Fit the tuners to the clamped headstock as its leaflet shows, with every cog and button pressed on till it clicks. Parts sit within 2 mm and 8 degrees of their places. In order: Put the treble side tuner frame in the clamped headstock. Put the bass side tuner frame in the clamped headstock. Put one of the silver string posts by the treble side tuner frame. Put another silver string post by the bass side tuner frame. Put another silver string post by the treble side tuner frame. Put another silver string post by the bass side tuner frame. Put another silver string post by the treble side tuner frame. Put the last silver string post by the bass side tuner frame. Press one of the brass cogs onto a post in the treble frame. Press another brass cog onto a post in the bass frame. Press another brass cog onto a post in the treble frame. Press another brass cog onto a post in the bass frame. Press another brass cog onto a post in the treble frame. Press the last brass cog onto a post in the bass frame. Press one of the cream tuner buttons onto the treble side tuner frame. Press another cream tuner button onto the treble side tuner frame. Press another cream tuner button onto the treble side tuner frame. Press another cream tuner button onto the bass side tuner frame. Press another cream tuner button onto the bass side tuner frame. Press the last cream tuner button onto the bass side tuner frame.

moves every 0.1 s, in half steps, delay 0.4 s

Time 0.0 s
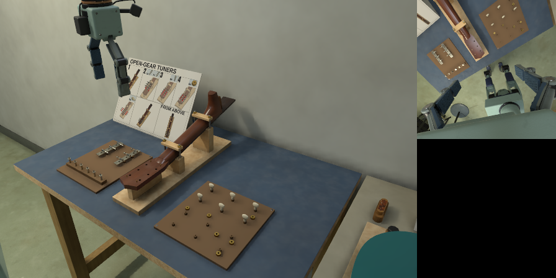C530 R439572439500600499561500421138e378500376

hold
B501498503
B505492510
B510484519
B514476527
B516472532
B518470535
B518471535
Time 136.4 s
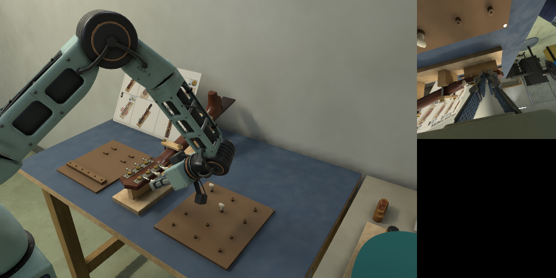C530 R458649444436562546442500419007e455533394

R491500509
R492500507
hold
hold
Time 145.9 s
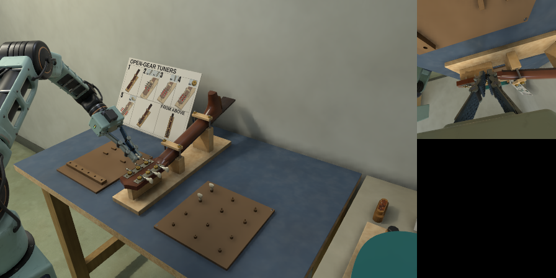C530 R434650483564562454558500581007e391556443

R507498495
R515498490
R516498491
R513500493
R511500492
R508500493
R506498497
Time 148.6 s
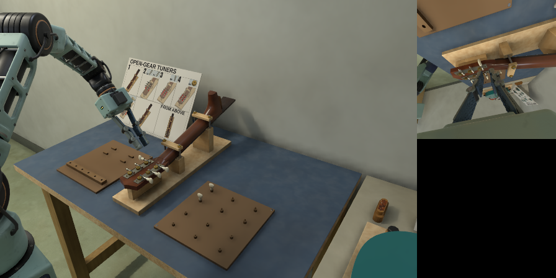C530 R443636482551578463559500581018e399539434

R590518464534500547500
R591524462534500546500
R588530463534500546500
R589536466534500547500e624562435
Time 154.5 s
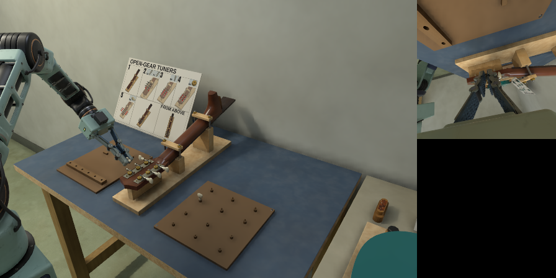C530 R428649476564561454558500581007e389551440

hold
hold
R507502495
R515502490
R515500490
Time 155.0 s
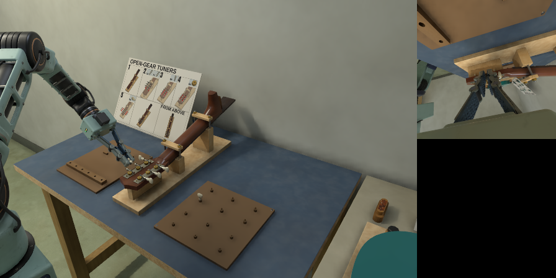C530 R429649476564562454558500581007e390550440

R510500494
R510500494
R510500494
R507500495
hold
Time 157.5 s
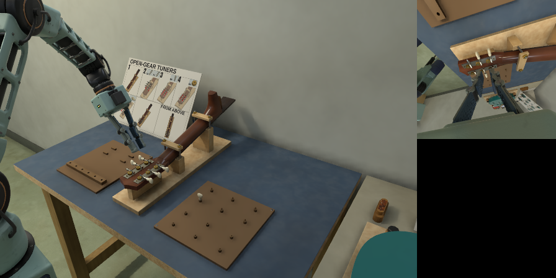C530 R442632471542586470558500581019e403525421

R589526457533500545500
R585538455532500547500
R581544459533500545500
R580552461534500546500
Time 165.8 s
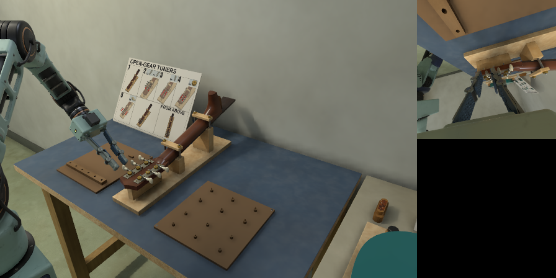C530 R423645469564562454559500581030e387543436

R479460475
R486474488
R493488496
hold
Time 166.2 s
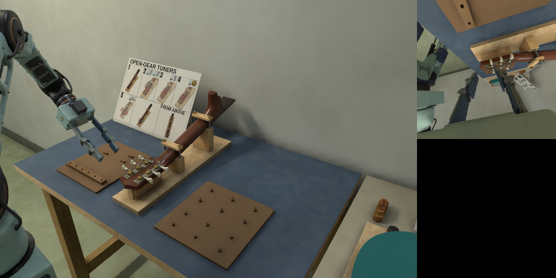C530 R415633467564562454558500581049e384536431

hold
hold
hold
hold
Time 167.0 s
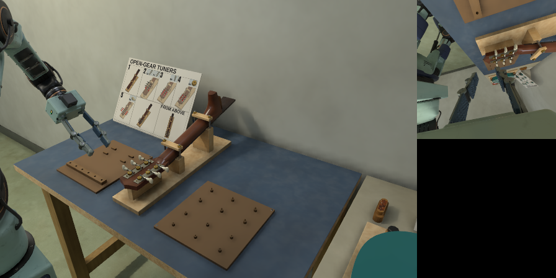C530 R412627463564561454559500581049e383531427

hold
hold
hold
hold
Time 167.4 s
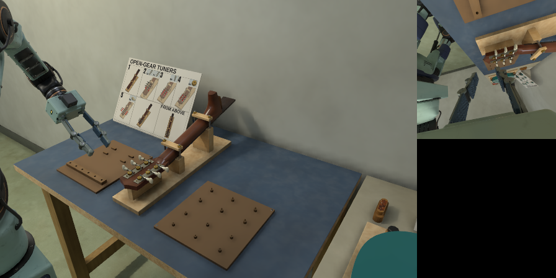C530 R412627463564561454559500581049e384531427

done
